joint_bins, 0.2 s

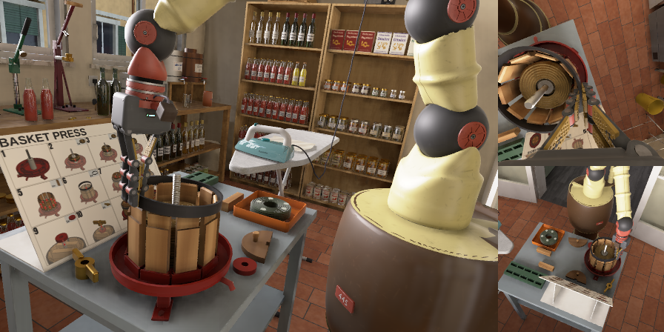R joints 13 22 15 96 4 43 48, 626 -127 216, 8 3 -100, 90 43 9, 4. Torso joints 255. Base. Camera 644 466 460, -36 -89 -29, -93 34 11

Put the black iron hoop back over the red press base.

128 130 128 127 129 128 128 0 128 128 128 128
